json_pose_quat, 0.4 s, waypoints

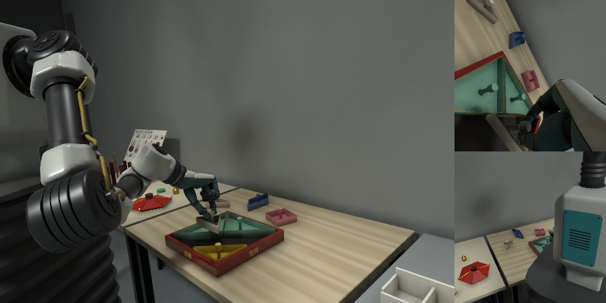R 230 -387 108, -2 -40 -92, 92 -37 14, 4, tips 15 31 124, 16 57 126, 7 45 63, -10 43 56, -22 42 51. Base. Camera -516 -646 408, 95 25 -17, 24 -97 -9
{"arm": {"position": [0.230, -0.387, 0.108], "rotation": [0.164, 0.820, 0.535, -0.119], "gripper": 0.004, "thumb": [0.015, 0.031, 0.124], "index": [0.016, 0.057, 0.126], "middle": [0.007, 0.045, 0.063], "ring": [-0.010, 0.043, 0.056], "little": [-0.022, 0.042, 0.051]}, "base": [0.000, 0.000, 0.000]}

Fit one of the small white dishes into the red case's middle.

{"arm": {"position": [0.233, -0.387, 0.081], "rotation": [0.160, 0.825, 0.526, -0.130], "gripper": 0.000, "thumb": [0.016, 0.044, 0.120], "index": [0.018, 0.045, 0.121]}}
